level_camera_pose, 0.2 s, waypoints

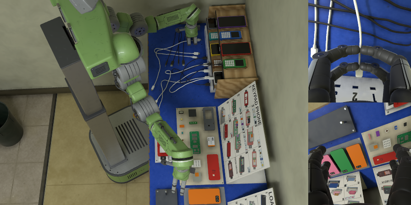R 26 1520 429, 0 100 0, 29 0 96, 126, tips 18 -74 147, 18 74 147, -18 74 147, -18 -74 147. L 110 1704 1295, 1 100 0, -12 0 99, 0, tips 18 7 131, 18 -7 131, -18 -8 130, -18 8 130. Base. Camera 2527, -6 88 46, 100 6 0
R506880357500600500529500596126t500500500i500500500m500500500r500500500 L528926574501600500488500599000t500500500i500500500m500500500r500500500 B500500500

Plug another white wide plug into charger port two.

L528924574500600500488500599000t500497498i500505497m500505498r500495498
